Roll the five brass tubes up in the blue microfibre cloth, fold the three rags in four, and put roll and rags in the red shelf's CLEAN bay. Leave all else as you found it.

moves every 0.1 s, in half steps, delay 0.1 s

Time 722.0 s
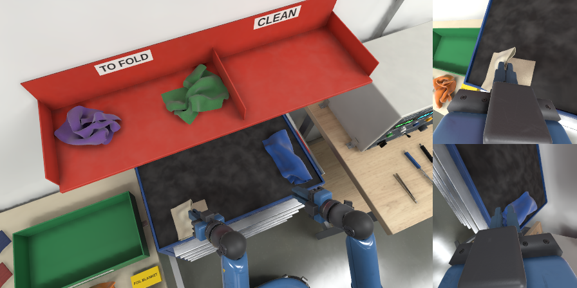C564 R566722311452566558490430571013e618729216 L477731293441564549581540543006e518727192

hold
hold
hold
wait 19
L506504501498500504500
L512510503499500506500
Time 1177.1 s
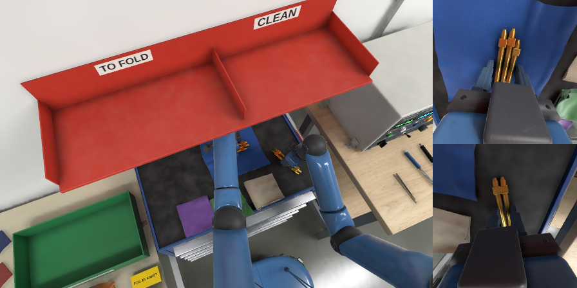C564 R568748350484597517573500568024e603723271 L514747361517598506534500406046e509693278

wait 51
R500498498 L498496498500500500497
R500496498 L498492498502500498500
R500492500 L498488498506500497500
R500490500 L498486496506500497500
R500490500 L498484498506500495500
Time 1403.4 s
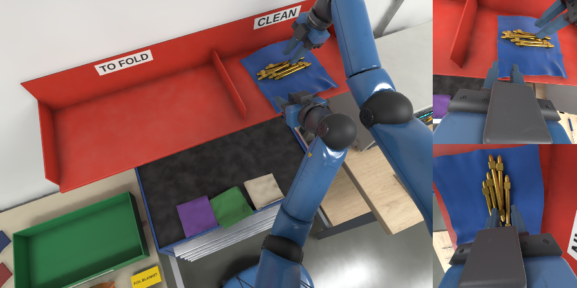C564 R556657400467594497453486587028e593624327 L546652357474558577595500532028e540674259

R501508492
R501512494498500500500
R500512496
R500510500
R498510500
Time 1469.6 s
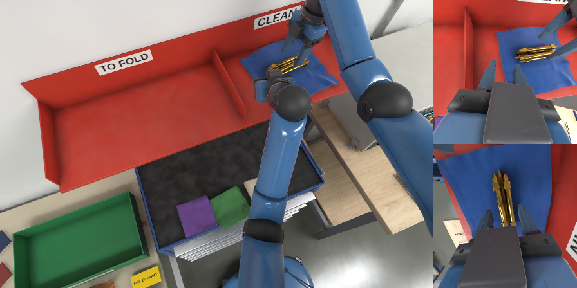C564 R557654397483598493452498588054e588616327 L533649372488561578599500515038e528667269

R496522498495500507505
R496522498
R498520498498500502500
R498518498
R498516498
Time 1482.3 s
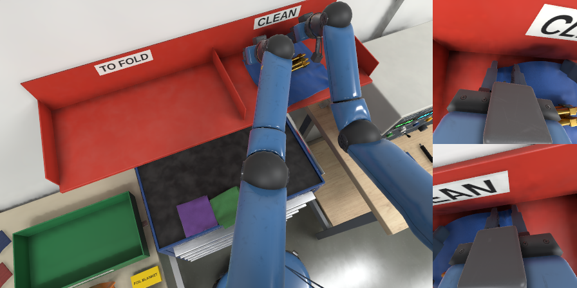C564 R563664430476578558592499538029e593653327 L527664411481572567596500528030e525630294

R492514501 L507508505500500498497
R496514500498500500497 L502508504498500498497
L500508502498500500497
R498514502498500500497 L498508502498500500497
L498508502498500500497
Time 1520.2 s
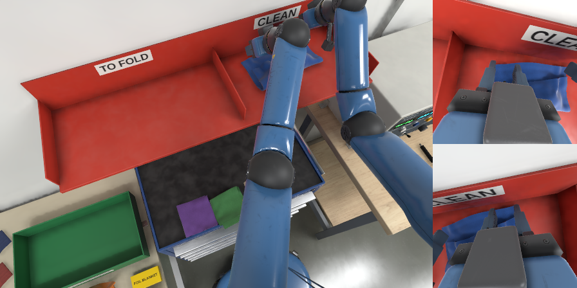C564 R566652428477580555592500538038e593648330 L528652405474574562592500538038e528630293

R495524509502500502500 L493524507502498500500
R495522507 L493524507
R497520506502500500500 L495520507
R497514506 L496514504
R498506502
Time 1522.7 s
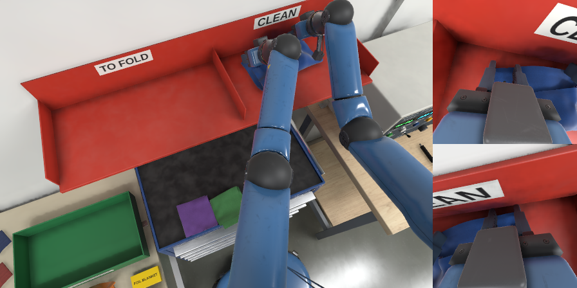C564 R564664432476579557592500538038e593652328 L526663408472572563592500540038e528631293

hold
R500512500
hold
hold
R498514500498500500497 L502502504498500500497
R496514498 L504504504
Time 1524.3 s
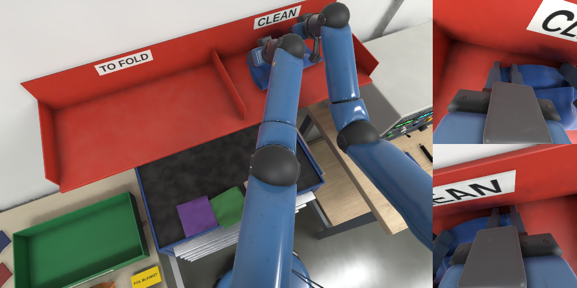C564 R562664430476578558593500538024e592653327 L529664409472572563591500540024e529623294

R500514502496500500497
R500516504498500500497 L498508502498500500497
R500516504498500498497
R500514502498500498497 L498508504500500498497
hold
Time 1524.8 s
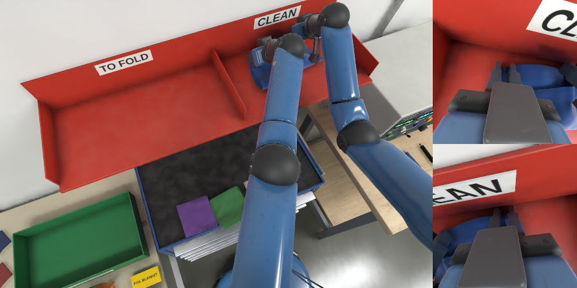C564 R562664430476578558592500538017e592654327 L529664409472572563592500540015e529622294

R500516504496500500497 L498508502498500500497
hold
R500516504498500500497 L498508504498500500497
hold
R500516504498500498497 L498508502500500500497
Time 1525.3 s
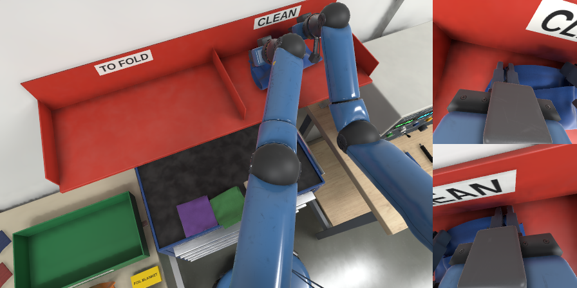C564 R562664430476578558592500538012e592653327 L529664409472573563592500540010e529622295

hold
R500516504496500498497 L496508504
hold
L496508504498500500497
R502514504498502500500
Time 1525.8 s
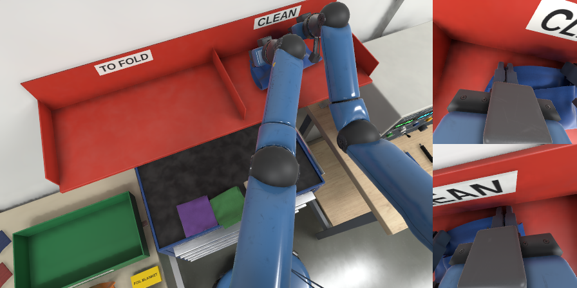C564 R562664430476578558592500539008e592653327 L529664409472572564592500540005e529624294

hold
L496508502
hold
L496508502498498500507
hold
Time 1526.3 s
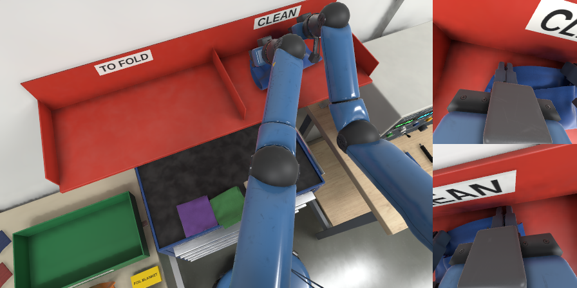C564 R562664430476578558593500538008e592653327 L529664409472572564592500540005e529624294

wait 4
R500516504
hold
hold
hold
R500506502498498498497 L496502502498500498504
R502498502496498498500 L498496500
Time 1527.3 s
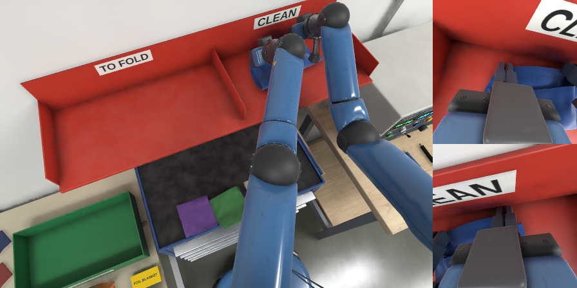C564 R562664430476578558592500538008e592653327 L529664409472572563592500540005e529623294

R502490502496498498500 L498488498
R502480498 L499478494498500500500
R505474493502498500500 L501474490500500500500
R507472489506498501497 L503474488502500502500
R507474487506500501500 L503476488502500502500
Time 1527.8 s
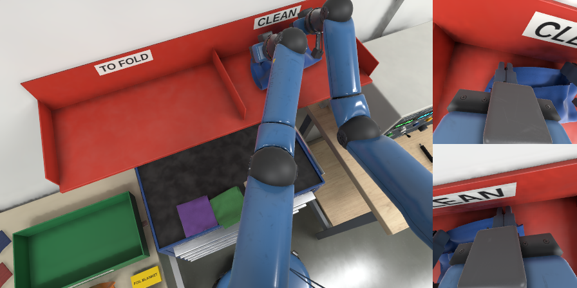C564 R562660430475579556592500540004e592651328 L530659408473573563592499540005e529627294

R507474489 L503474488502500502500
R507478491504500502500 L503478488504500502500
R507478491506500501500 L501480490504500504500
R507480489506502501504 L503480488
R509480487506502501500 L505478484504498502500
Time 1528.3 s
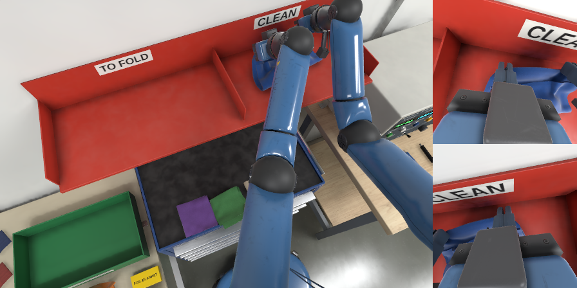C564 R563653427473576560591500540004e593654327 L531653405472571565592500539005e530634292

R509478485508500501500 L504480482506498503500
R509478483508500503500 L504480482504500504500
R511480483506500503500 L505480484504500504500
R511482483506500501500 L505482484504500504500
R511484483508502501500 L506484481504498504500
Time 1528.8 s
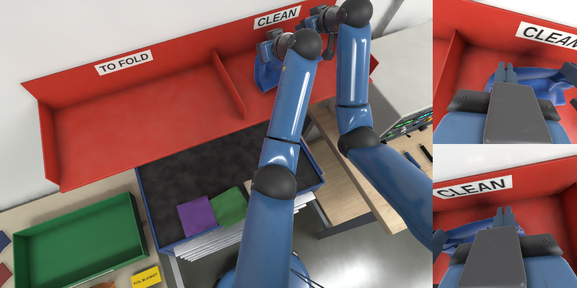C564 R565648422471571564591500540005e594658325 L533648401471567569592500539005e532640290

R509486483508502503500 L506486481504498504500
R509488485506500503500 L505488484504500502500
R507490487504500502500 L503490486504500502500
hold
hold
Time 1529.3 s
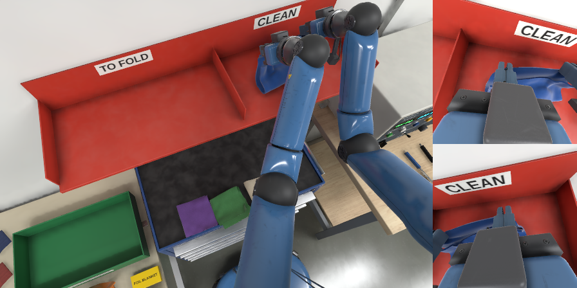C564 R567645418470567568592500540005e595662323 L534645397470564571592500539005e533645288

L498498500
hold
hold
hold
hold
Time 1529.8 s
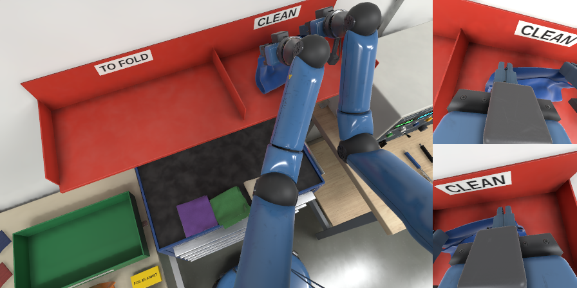C564 R566645418470567568592500540005e595662323 L534645397470564571592500539005e534646287

hold
hold
hold
hold
hold
R504494498504500500500 L498496498
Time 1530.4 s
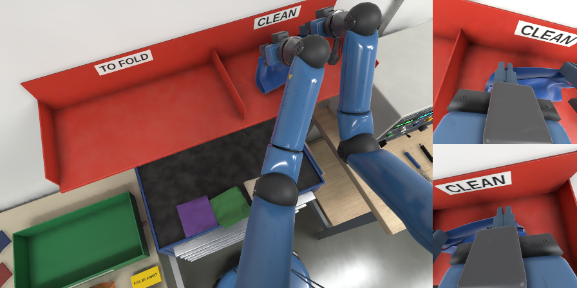C564 R566645418470567568592500540005e595662323 L534645397470564571592500539005e534646287

R506492495506502501500 L500494496502500502500
R506492495506502501500 L501490492504498504500
R505490493506502501500 L501488490504498504500
R505488493508502503500 L501490492504500504500
R505488493508500503504 L501490492504500504500
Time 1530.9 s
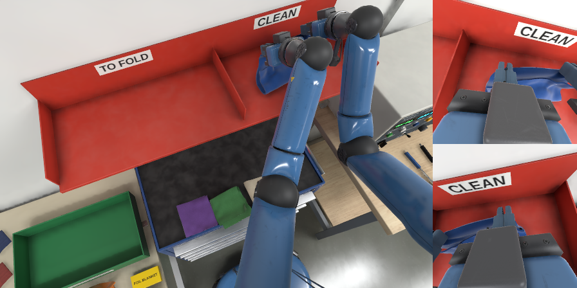C564 R567643417469564571592500540005e596664321 L535643396469561572592500540005e534647287

R507488493508500501500 L501490492504498502500
R507490493508502501500 L501490492504498502500
R507490491506502501500 L501490492504500504500
R505490491506500501500 L501490490504500504500
R505490493506500501500 L501490490504498502500
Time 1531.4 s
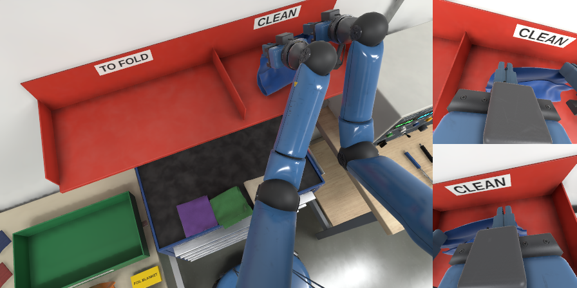C564 R568641415468558575592500540005e597667319 L536641394468558575592500540005e535650285

R505490493506502501500 L501490492504498502500
R505492493506502501500 L501490494504500502500
R506494495 L499494494502500502500
R504494498 L498496496
hold
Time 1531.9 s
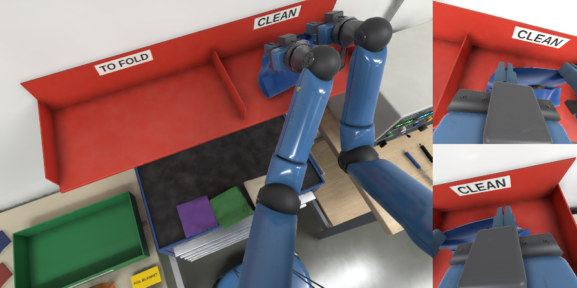C564 R569639413467554577592500540005e597669318 L536639392467555577592500540005e536652284

hold
hold
hold
hold
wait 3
R504500496502500502500 L501500494502498502500
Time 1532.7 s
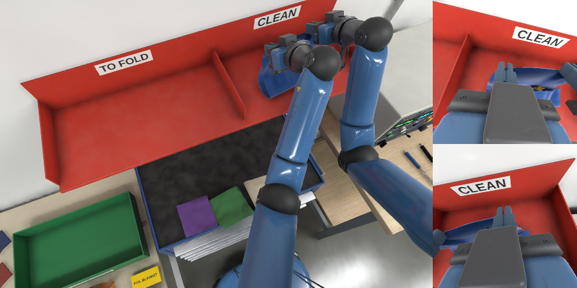C564 R569639413467554577592500540005e597669318 L536639392467555577592500540005e536652284

R507502489 L503500488
R509506485504502500500 L505502484502500502500
R510506481504502502500 L506502479504500504500
R510506481504500502500 L506504477504498504500
R510506481504500502500 L506504479504498504500
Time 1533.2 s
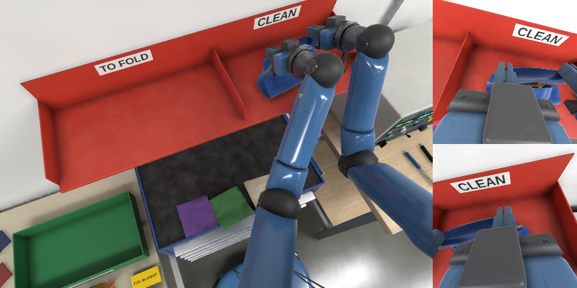C564 R570640410466552578592500540005e598672315 L538640389466552578592500540005e537656281

R508508481506500501500 L506504481
R509508483506500501500 L506508479504500502500
R511506483506502501500 L506508479504500504500
R510506481 L506508479504498504500
R511508483504500502500 L506508481504498502500
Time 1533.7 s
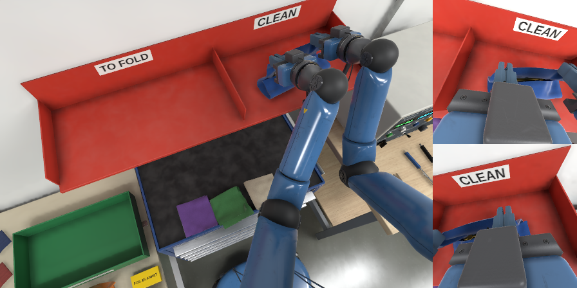C564 R572642405465548580592500540005e600678310 L540642383465548580592500540005e538662277

R511510485506500501500 L506510481504498502500
R509512485 L507512483504500504500
R509514487504502502500 L505514484504500504500
R507512489 L503510488
R505508491 L501508492502498502500
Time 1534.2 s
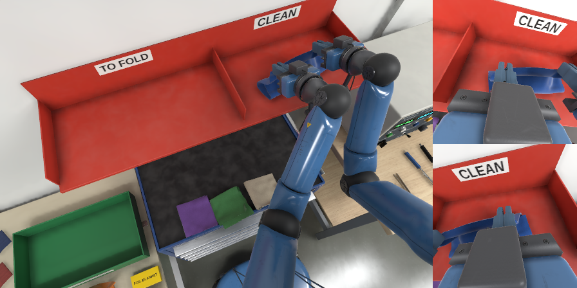C564 R574645401464544582592500540005e602683305 L542645379464544582592500540005e539668272

R504504496502500500500 L499504494
hold
hold
hold
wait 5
R504500498502502500500 L500500496
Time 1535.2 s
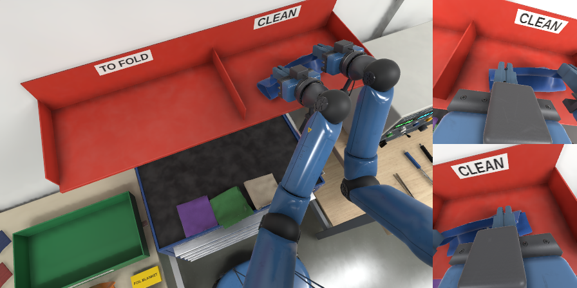C564 R574647400463544582591500540005e603684303 L542646377464543582592500540005e539670271

R504502496 L501504494
R505504493504502500500 L503506492502500502500
R505506491 L503508490
R505508490504502500500 L503508488502500502500
R505506490504502502500 L503508488504500502500
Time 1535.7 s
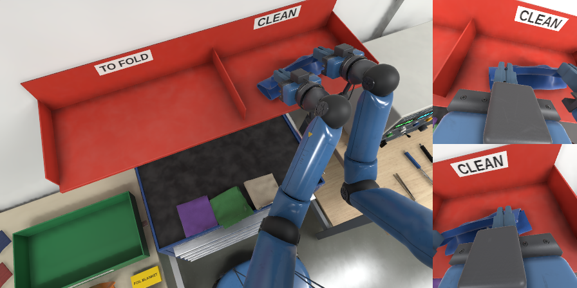C564 R575648398464542583592500540005e603686300 L543648376464542583592500540005e539671269

R507506489 L503508488504500502500
R507508491504502502500 L503508490504500502500
R507508491 L503508490
R507508489504500502500 L503508490502498502500
R505508490506500501500 L503508490504498504500
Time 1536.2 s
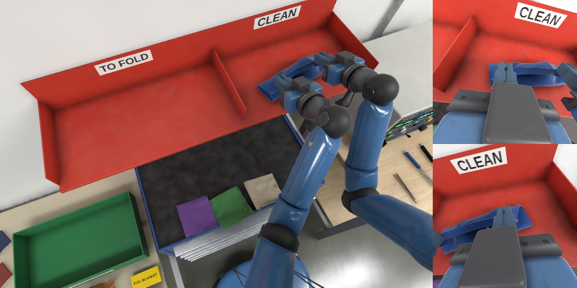C564 R576651395464539585592500539005e604689296 L544650373464539585592500539005e539675265

R505508491 L503510490
R505508493504502500500 L501508490502500502500
R506506495 L501504494502500502500
L500502496
hold
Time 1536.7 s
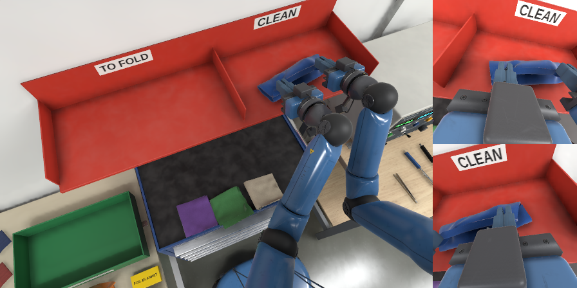C564 R577653393463536586592500539005e605692291 L545652371463536586592500539005e539678262

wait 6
L500500500500500500500
hold
hold
hold
R502498500500500500525 L498498498500500500525
hold
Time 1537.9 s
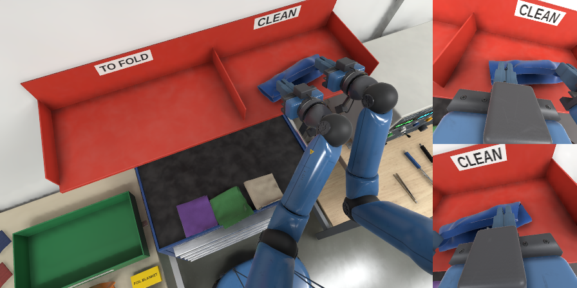C564 R577653393463536586592500539005e605692291 L545652371464536586592500539005e538678262

hold
L500500500
hold
hold
hold
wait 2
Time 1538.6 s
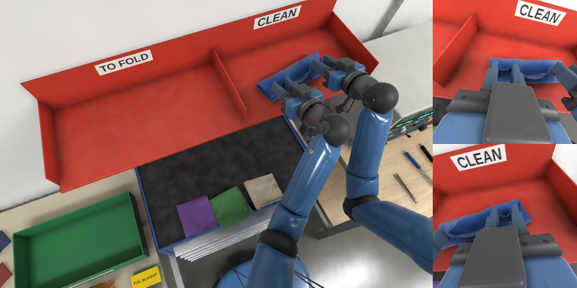C564 R577653393463536586592500539030e605692291 L545652371464536586592500539030e538678262

hold
R500496498 L500496498500498500500
R501492494 L500492496
R503486492498500500500 L503488492498498500500
R505484488496500498500 L505486488496498500500
R506484481494498497500 L509484485494498499500
R510484477494498497500 L510484481494498497500
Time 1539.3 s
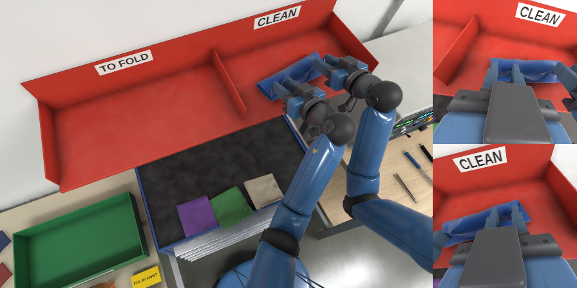C564 R578650391464537585592500539030e605691293 L546650369462537585591501541030e540677263

R512486475492498497500 L512484479491498495500
R512488475492496497500 L512488479491498495500
R514492477492496497500 L514494479492496497500
R516498476490498495500 L514498481490496497500
R512500481492498497500 L513500485492498497500
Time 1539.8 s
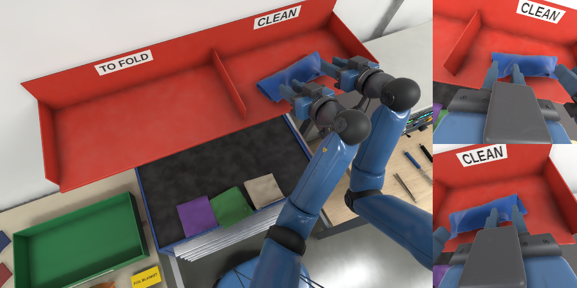C564 R581647385463545581591500542030e606689296 L549647364462545581590500543030e543674264

R509500485494498497500 L509502489494498497500
R505500491
L500500498
hold
hold
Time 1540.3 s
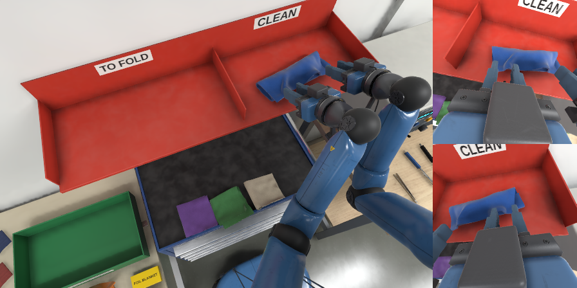C564 R583647382463550579590499543030e607688298 L551647361462550578590500544030e545673265

hold
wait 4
R499500510496500498470 L493498507496502498470
R498500522492502497500 L487498513492502497500
R497500534488502495500 L480500522490502495500
R494500543486502495500 L476504526487504493500
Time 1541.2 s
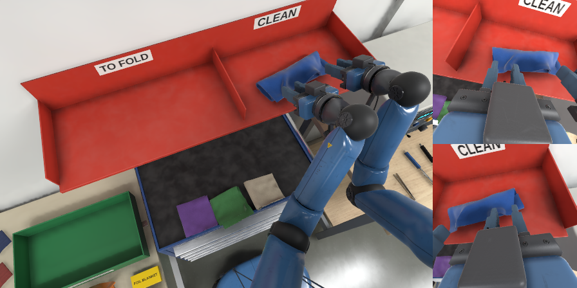C564 R583647384464553577591500542030e607686301 L550647363463552577590501543029e544671267

R494500547483504493500 L474500528485504493500
R496502545483504493500 L474502526485504493500
R496504543485502493500 L476504526487504493500
R498508540485502493500 L476508524487504493500
R497512538485502493500 L478512524485504493500
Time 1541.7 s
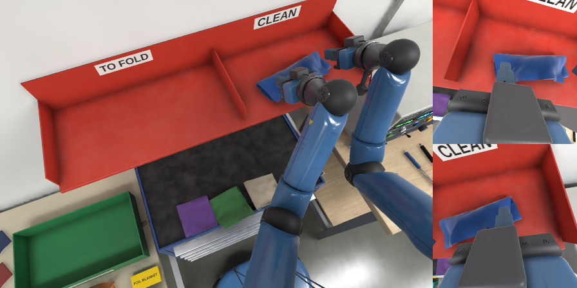C564 R582648397469566569592501540000e604676312 L543648370469564570592500540000e539665275

R495514539485502493500 L480514524485502493500
R497512534490502495500 L484512520490502495500
R498510524492502497500 L487508515494502497500
R499506510 L493506507496500498500
hold
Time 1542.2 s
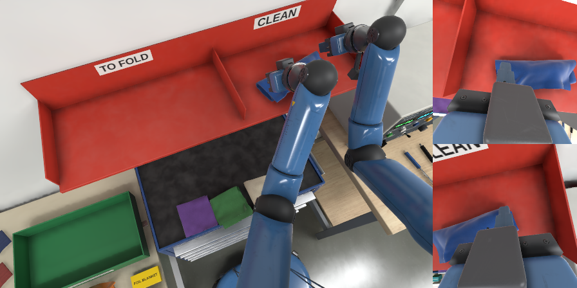C564 R581652407474575561592501538000e602668319 L538652376474573563592500538000e534659280

hold
hold
R500498500
hold
L500500502
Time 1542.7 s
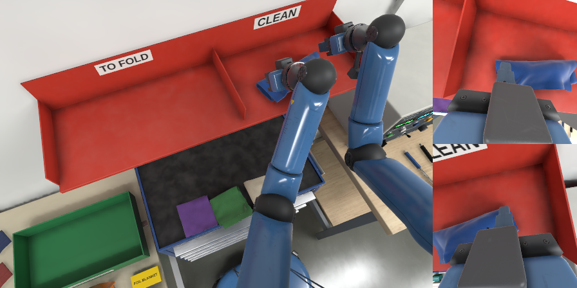C564 R581652407474575561592501538000e602668319 L538652376474573563592500538000e534659280

L500500502
hold
hold
R501502494 L500502498
R503506492500500498500 L502508498
